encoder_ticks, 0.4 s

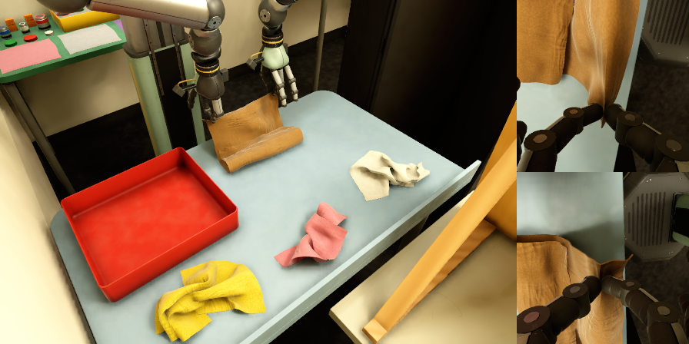R joints 71 20 -110 105 -69 -19 -6, 356 -61 120, -9 0 -100, -100 0 9, 0, tips 0 -10 145, 23 78 145, 0 5 147, -23 78 145. L joints 57 40 -94 115 -76 -35 163, 355 160 121, 2 0 -100, -100 -4 -2, 0, tips 0 10 145, 23 -78 145, 0 -7 147, -23 -78 145. Torso joints 914. Base. Camera 1103 -440 714, -58 41 -70, 60 80 -2
2859,2272,799,3238,1258,1833,1977,0,0,-10,145,23,78,145,0,5,147,-23,78,145,2698,2506,980,3355,1185,1655,3906,0,0,10,145,23,-78,145,0,-7,147,-23,-78,145,914,0,0,2048

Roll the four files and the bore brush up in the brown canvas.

2903,2263,817,3164,1246,1925,1917,0,0,6,137,23,78,145,0,-18,134,-23,78,145,2801,2486,932,3304,1207,1745,3889,0,0,-6,137,23,-78,145,0,18,134,-23,-79,145,913,0,0,2048
